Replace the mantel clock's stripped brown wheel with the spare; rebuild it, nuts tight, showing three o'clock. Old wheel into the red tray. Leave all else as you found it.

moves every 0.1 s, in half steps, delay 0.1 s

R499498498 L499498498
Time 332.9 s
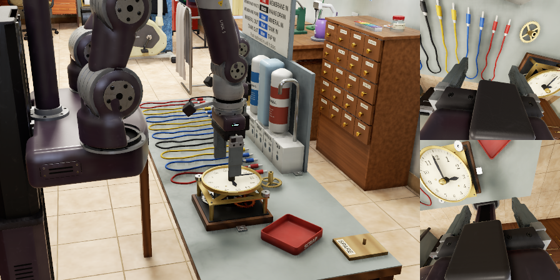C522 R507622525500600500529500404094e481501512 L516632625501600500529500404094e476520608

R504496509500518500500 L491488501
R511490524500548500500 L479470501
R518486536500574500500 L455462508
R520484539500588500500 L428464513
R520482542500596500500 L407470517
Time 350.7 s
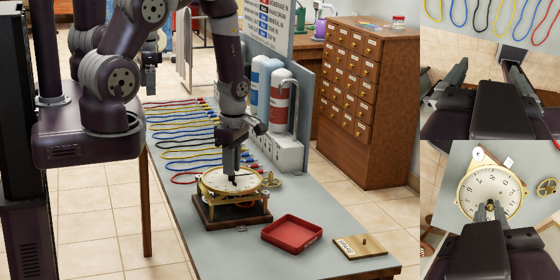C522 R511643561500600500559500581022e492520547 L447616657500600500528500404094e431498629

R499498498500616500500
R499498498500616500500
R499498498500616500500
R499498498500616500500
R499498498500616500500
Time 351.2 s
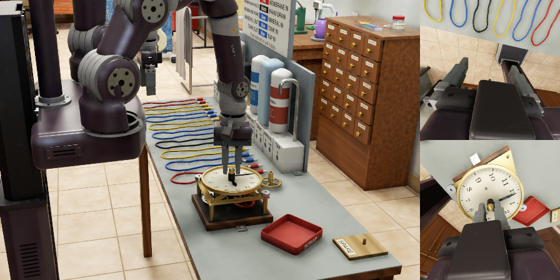C522 R511643561500600500599500488022e492520547 L447616657500600500528500404094e431498629

R499500498500616500500
R499500498500618500500
R499498498500618500500
R499498498500616500500
R499498498500616500500
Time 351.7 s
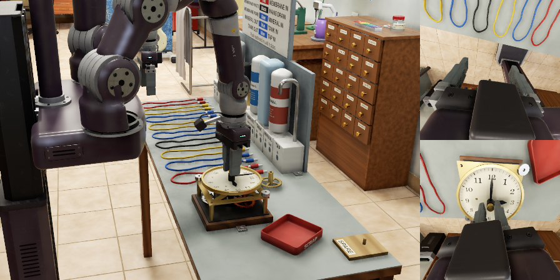C522 R511643561500600500538500407022e492520547 L447616657500600500528500404094e431498629

R499498498502616499500
R499498498502616499500
R498498497500616500500
R498500497500616500500
R499500498500616500500
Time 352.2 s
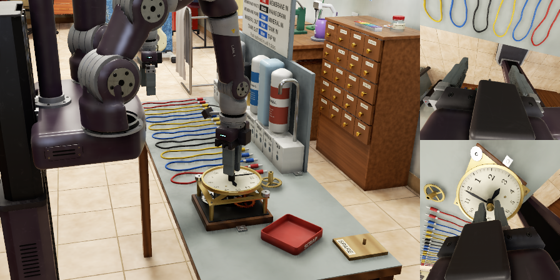C522 R511643560500600500438500421022e492520547 L447616657500600500528500404094e431498629

R497498499500616500500
R497498499500616500500
R499498498500616500500
R499498498500616500500
R499498498501608497478
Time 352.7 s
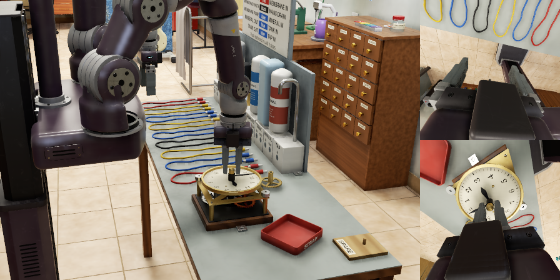C522 R511643561500600500401500515022e492520547 L447616657500600500528500404094e431498629

R498500497501568497500
R496500498500526500500
hold
R496500498500492500500
R496500498500452500500
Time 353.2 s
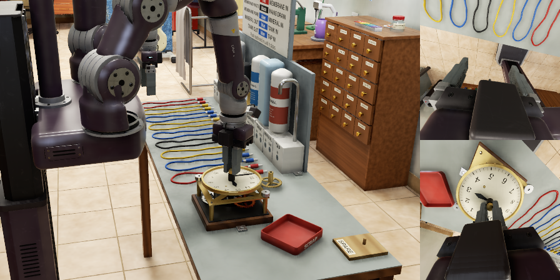C522 R511643561501600500415500553015e492520547 L447616657500600500528500404094e431498629

R496500498500410500500
R496500498500388500500
R498500497498384501500
R498500497498382501500
R498500497500384500500
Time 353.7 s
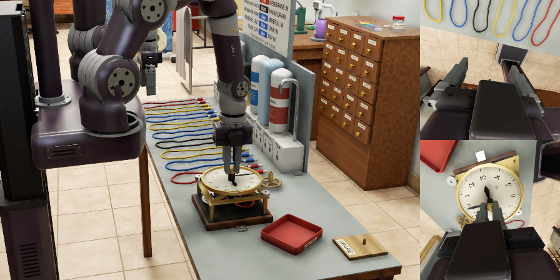C522 R511643561500600500404500472015e492520547 L447616657500600500528500404094e431498629

R499500498500384500500
R499500498500384500500
R499500498500384500500
R499500498500386500500
R499500498500384500500
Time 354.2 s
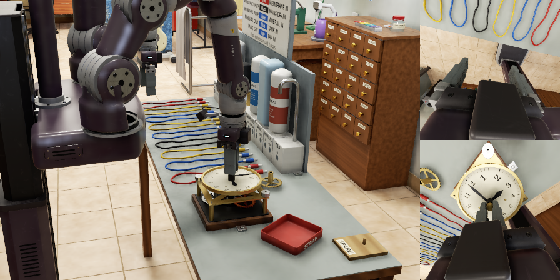C522 R511643561501600500477500403015e492520547 L447616657500600500528500404094e431498629

R499500498500382500500
R500500500500384500500
R500500500500384500500
R500500500500384500500
R500500500500384500500
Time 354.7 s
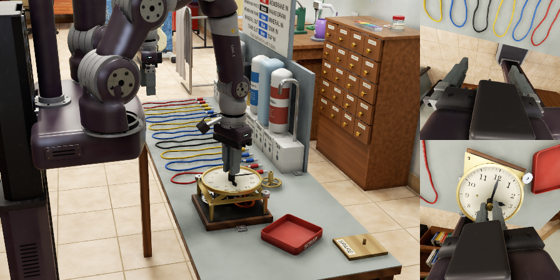C522 R511643560500600500573500432015e492520547 L447616656500600500528500404094e431498629

R498500501500384500500
R498500501500384500500
R498500501500384500500
R498500501500384500500e506498506 Le499500498
R498500501500384500500
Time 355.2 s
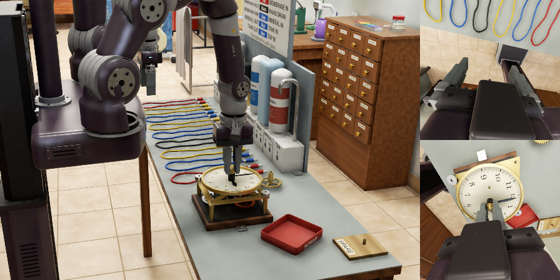C522 R511643560500600500595500531015e492520546 L447616657500600500528500404094e431498629

R497500502500384500500
R497500502500384500500
R496500500502384499500
R496500500503384501500
R496500500501392502500
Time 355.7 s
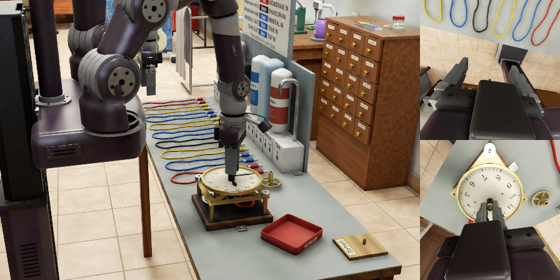C522 R512643560501600500520500598015e492520547 L447616657500600500528500404094e431498629

R497500499500430500500
hold
R497500499500496500500
hold
R497500499500500500514
R497500499500500500508
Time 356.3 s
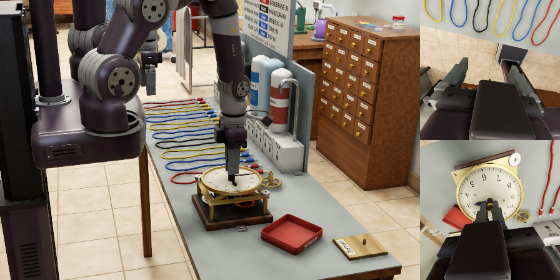C522 R512643561501600500478500598015e492520547 L447616657500600500528500404094e431498629

R497500499
hold
R499498498500508500500
R499498498500544500500
R499498498500584500500
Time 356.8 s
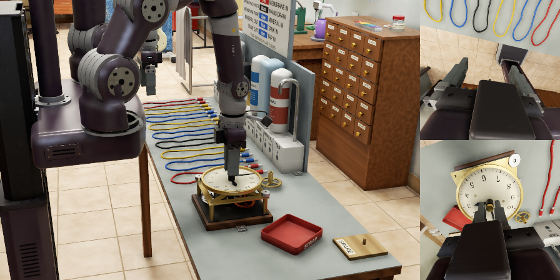C522 R511643561501600500480500598023e492520547 L447616657500600500528500404094e431498629

R499498498500604500500
R499498498502610499500
R499498498502608499500
R499498498500606500500
R499498498500608500500
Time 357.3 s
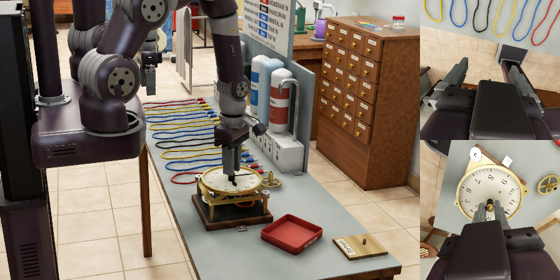C522 R511643561501600500562499578023e492520547 L447616657500600500528500404094e431498629

R499500498500608500500
R498500497500608500500
R498498497500608500500
R499498498500608500500
R499498498500608500500
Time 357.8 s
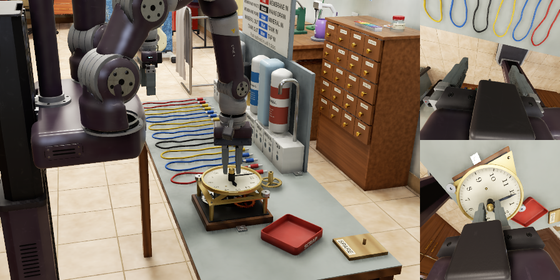C522 R511643561501600500600499492023e492520547 L447616657500600500528500404094e431498629

R496500498500606500500
R497498499502608499500
R499498498502608499500
R499498498500600500477
R499498498501564502500
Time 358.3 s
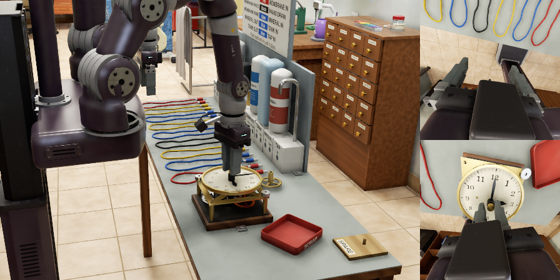C522 R511643561501600500548500412023e492520547 L447616657500600500528500404094e431498629

hold
R499498498500504500500
R499498498500494500500
R499498498502456499500
R499498498500416500500
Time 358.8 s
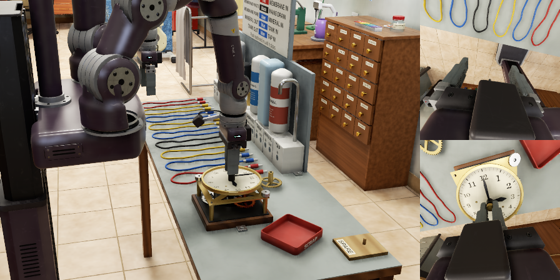C522 R511643560500600500522500402014e492520547 L447616657500600500528500404094e431498629

R499498498500396500500
R498498501500392500500
R498496501500392500500
R498496501500392500500
R498496501500392500500
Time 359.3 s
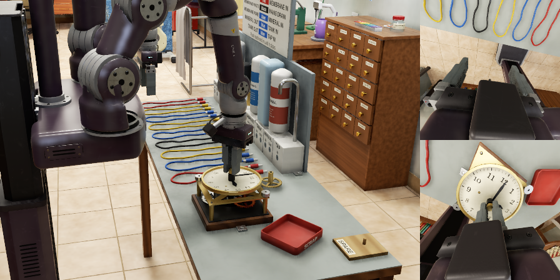C522 R511643560500600500589500455014e492520547 L447616657500600500528500404094e431498629

R498496501500392500500
R497496499500392500500
R497496499500392500500
R497494499500390500500
R497494499500390500500
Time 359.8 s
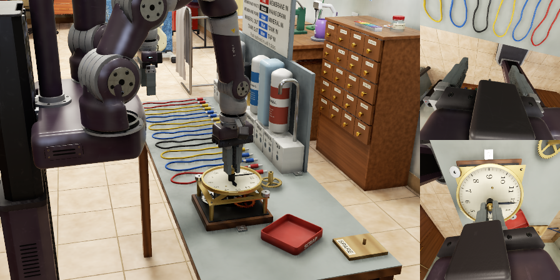C522 R511643560500600500587500549014e492520547 L447616657500600500528500404094e431498629

R497494499500394500500
R497494499500394500500
R497494499500392500500
R497492499500398500500
R497494499500436500500
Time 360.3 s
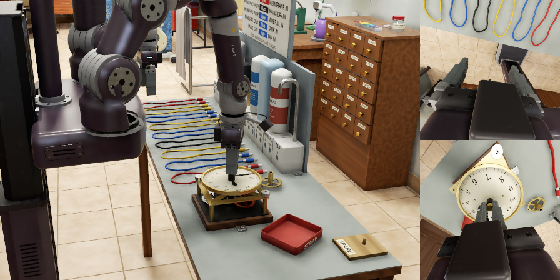C522 R511643560501600500507500600014e492520547 L447616657500600500528500404094e431498628

hold
hold
hold
R498480494
R500466486500506500500
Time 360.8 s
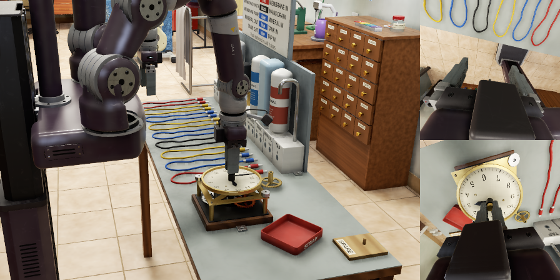C522 R511642561501600500479500598014e491519547 L447616657500600500528500404094e431498629

R505474463500522500500
R512494440500538500500
R516512418500550500500
R521522403500558500500
R520530399498564501500
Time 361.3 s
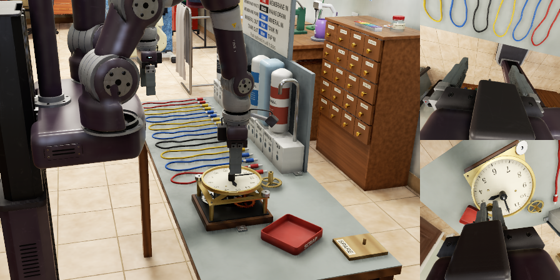C522 R514639549501600501503499600014e493516538 L447616657500600500528500404094e431498629

R520534399498566501500
R520540402499570498500
R519544404499570498500
R518548405497570499500
R518550405497570499500
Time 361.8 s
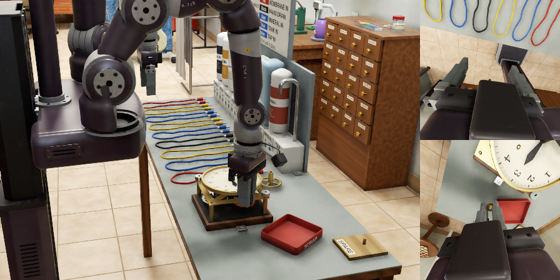C522 R519648524500600501559499581014e503523521 L447616657500600500528500404094e431498629

R519550404497566499500
R519550407499562498500
R514552422499554498500
R510554441499546498500e525552450 Le499500498
R506548468499528498500
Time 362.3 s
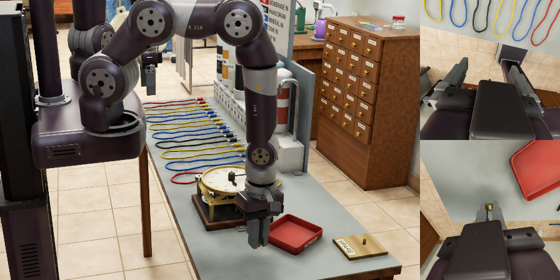C522 R524662501500600501593500536014e510537503 L447616656500600500528500404094e431498629

R501542487499512498500
R497532499
R498520501
hold
hold
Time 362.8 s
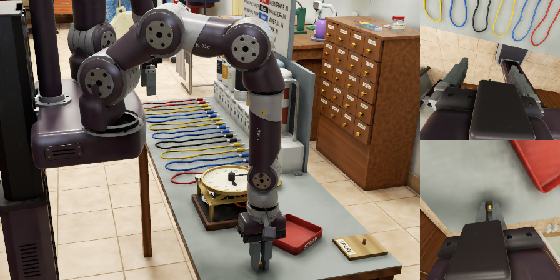C522 R525672497500600500597500524014e514546499 L447616656500600500528500404094e431498628

hold
hold
R497500499500500500514
R497500499500500500511
hold
hold
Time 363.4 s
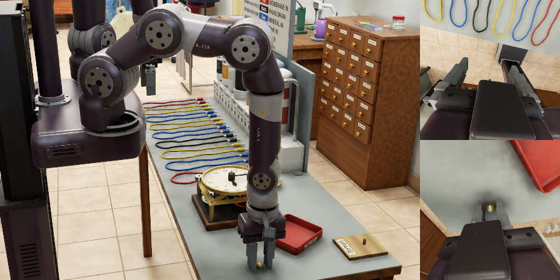C522 R525672497500600500597500524027e514546499 L447616656500600500528500404094e431498628

R498494501
R498478501
R498460504500502500503
R494448520500510500500
R489442545500520500500
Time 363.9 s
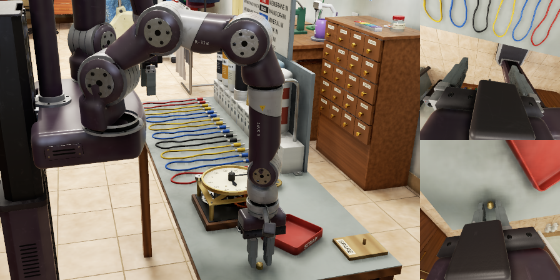C522 R525668497500600500597499523028e513542499 L447616656500600500528500404094e431498628

R482444569500536500500
R480446584500548500500
R480446591501560502500e473450577
R480446591499566503500e466452577
R480446591499570503500
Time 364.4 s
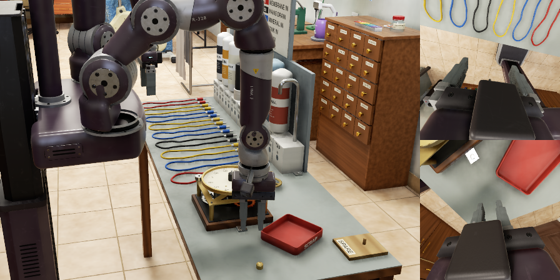C522 R521654515501600500599499488028e509528514 L447616657500600500528500404094e431498628

R479448592500572500500
R476456596503574501500
R477462598503574501500
R477468601501570502500
R477474601501568502500
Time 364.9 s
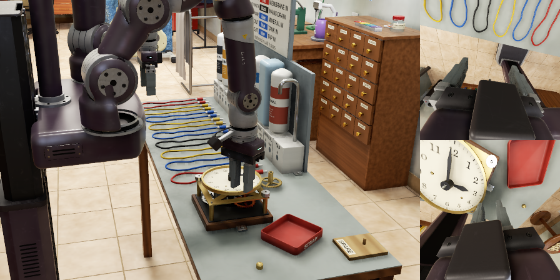C522 R516642539501600500572499431028e498517533 L447616657500600500528500404094e431498628

R477488591503562501500
R480504577503554501500
R489524545503538501500
R495536522503524501500
R498534504
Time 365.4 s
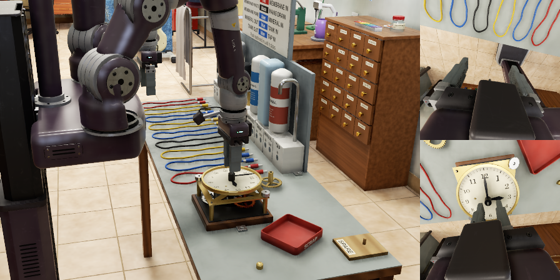C522 R511641560501600499530499404028e492518547 L447616657500600500528500404094e431498628

R500522500502502499472
R499510498
R497502499500500500500
hold
hold
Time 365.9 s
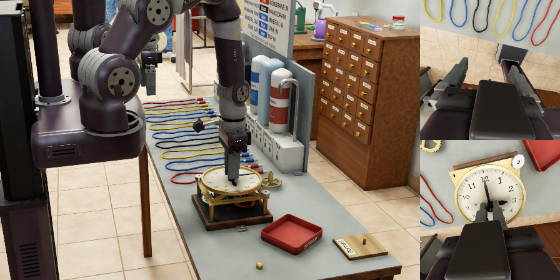C522 R511646561500600500525500403016e495522549 L447616657500600500528500404094e431498628

hold
R497480499
R500460496
R505456482
R513466461
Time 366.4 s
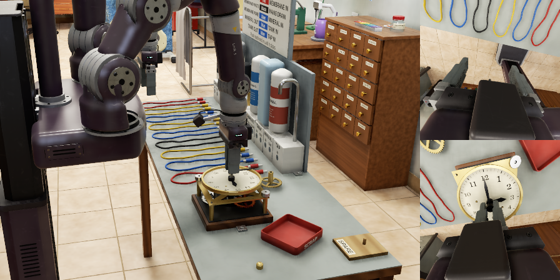C522 R512641560500600500525500403016e493519547 L447616657500600500528500404094e431498628

R526480433
R535494413
R540508403
R540516400
R539524401
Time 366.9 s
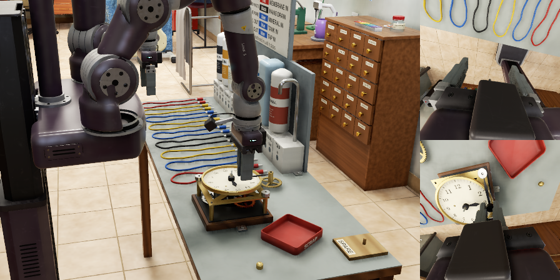C522 R520639541500600501525501403016e497515534 L447616657500600500528500404094e431498628

R538532404
R536540405
R536546408499500498500
R535550411
R534552412
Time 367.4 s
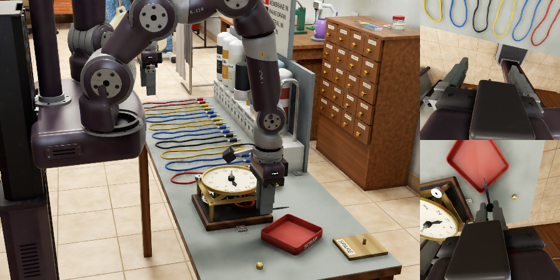C522 R529647519500600501525501403016e507524517 L447616657500600500528500404094e431498628

R535552413
R532552417
R525554436
R516556459
R506552480
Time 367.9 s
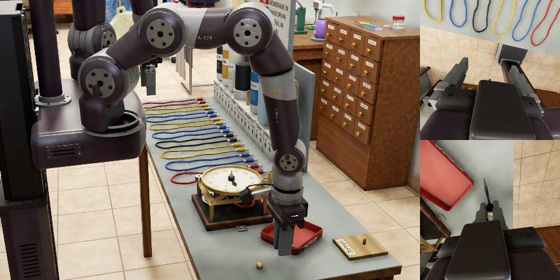C522 R538663497500600501525501403016e514539501 L447616656500600500528500404094e431498628

R501544494
R498532501
R498520501
hold
R497504499
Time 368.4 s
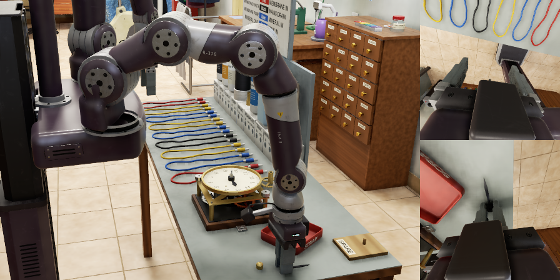C522 R539672495500600500525500403016e517548499 L447616657500600500528500404094e431498628

hold
hold
R497502499
R497500499500500500515
R497500499500500500512
hold
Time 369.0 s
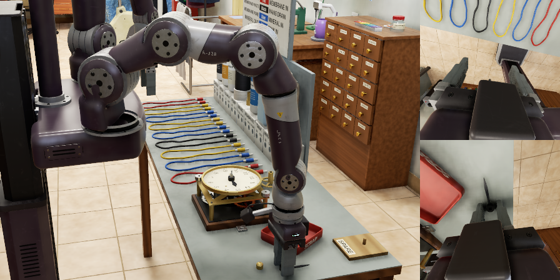C522 R539672495500600500525500403031e517549499 L447616656500600500528500404094e431498628

hold
R498494501
R498476501
R496456505500498500500
R488444526500490500500
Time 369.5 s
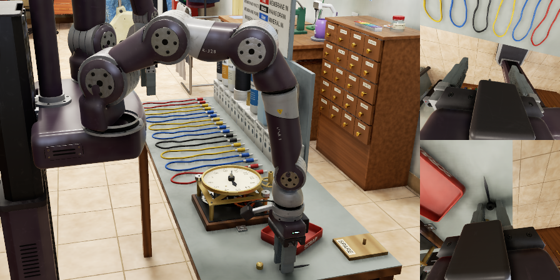C522 R538669495500600500525500403028e516547499 L447616656500600500528500404094e431498628

R477442553500476500500
R466444577500460500500
R460446590501448502500
R458448594501438502500
R458450594501432502500
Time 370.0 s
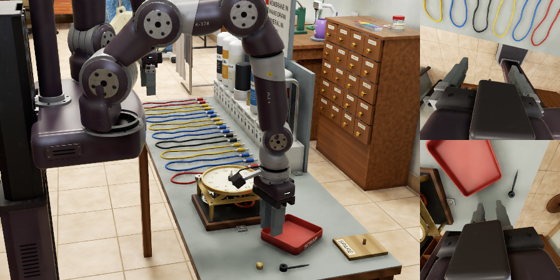C522 R532655513501600500554499416028e512532511 L447616657500600500528500404094e431498628

R456450595501426502500
R457450596501424502500
R456454597501424502500
R455460600501426502500
R456468602501430502500
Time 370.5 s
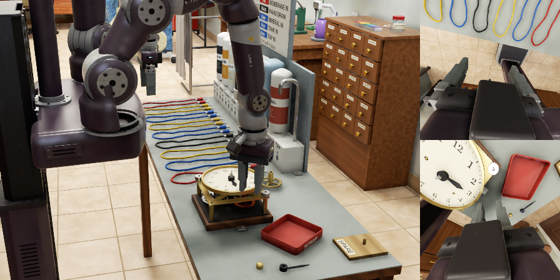C522 R521642538501600499595499468028e501520530 L447616657500600500528500404094e431498628

R457476599501434502500
R461492587503438501500
R470512567503446501500
R483536540501464502500
R493550514501482502500
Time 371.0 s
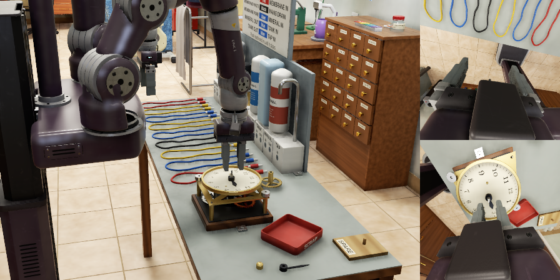C522 R512639559501600499599499517028e492517545 L447616657500600500528500404094e431498628

R498542501503494501500
R499526498503498501472
hold
R498502497
hold
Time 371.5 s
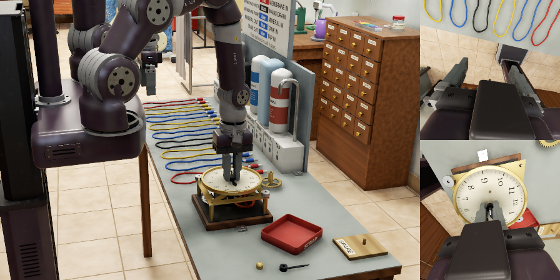C522 R511648561500600500597500525016e495524549 L447616657500600500528500404094e431498628

hold
hold
R499480498
R498458497
R501446490
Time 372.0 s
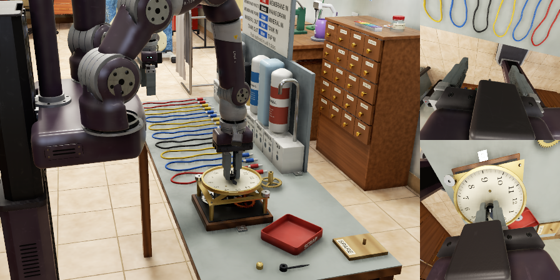C522 R511645561500600500597500525016e495523549 L447616657500600500528500404094e431498628

R504452476500496500500
R510472446498482501500
R518490417498468501500
R524508401500460500500
R526520396499454498500
